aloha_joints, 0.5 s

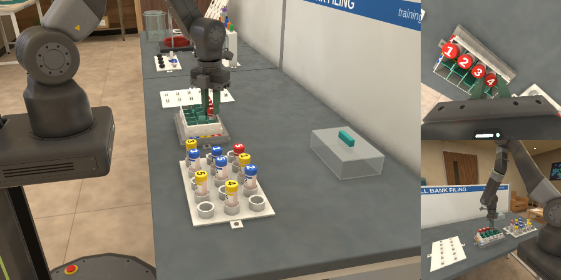R joints -26 45 105 0 30 -20, 458 119 84, 0 0 -100, 71 -70 0, 26. Torso joints 526. Base. Camera 288 -889 502, 14 88 -46, 98 -18 -3
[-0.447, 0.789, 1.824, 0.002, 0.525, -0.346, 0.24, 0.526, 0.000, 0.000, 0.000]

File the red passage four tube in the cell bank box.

[-0.447, 0.793, 1.823, 0.003, 0.524, -0.347, 0.38, 0.525, 0.000, 0.000, 0.000]
